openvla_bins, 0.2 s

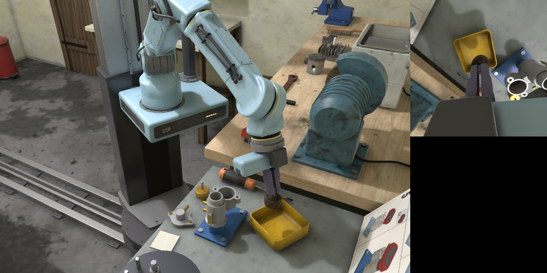R 148 109 786, 18 95 26, -89 27 -36, 4. Base. Camera 652, -2 -83 -56

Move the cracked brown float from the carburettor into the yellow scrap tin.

139 134 128 128 125 126 0 128 128 128
